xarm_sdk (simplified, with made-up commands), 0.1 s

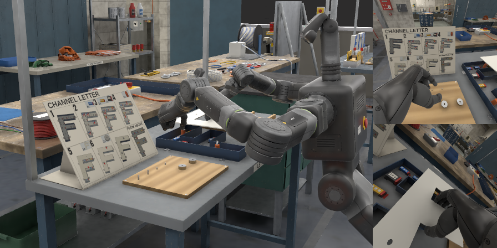R 515 -114 79, -1 0 -100, 100 -1 -1, 67, tips 15 6 124, 21 88 125, 4 88 125, -12 88 122, -28 85 109. L 457 330 163, 10 -57 -82, -99 -16 0, 11, tips 15 -28 125, 15 -66 126, 6 -43 74, -10 -40 66, -21 -39 60. Base. Camera -293 1635 566, 46 -85 -25, -88 -48 1
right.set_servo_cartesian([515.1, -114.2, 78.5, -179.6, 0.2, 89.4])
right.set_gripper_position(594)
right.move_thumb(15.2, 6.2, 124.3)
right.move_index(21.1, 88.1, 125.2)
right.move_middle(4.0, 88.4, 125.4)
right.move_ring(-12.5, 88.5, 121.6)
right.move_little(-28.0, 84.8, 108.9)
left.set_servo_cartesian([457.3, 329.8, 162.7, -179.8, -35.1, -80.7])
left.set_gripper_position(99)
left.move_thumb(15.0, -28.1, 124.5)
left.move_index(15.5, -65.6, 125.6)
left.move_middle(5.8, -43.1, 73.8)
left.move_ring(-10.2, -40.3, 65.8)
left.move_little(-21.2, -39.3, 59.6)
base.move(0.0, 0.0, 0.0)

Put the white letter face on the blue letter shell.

right.set_servo_cartesian([515.7, -62.1, 79.4, -179.9, 0.1, 89.5])
right.set_gripper_position(464)
right.move_thumb(15.4, 25.0, 123.3)
right.move_index(21.0, 78.1, 125.2)
right.move_middle(4.1, 82.7, 124.3)
right.move_ring(-12.4, 86.3, 121.6)
left.set_servo_cartesian([457.6, 329.3, 163.0, -179.7, -35.1, -80.7])
left.set_gripper_position(103)
left.move_thumb(15.2, -27.7, 124.5)
left.move_index(14.5, -64.9, 125.5)
left.move_middle(5.7, -43.2, 74.0)
left.move_ring(-10.2, -40.9, 65.9)
left.move_little(-20.9, -39.3, 59.7)
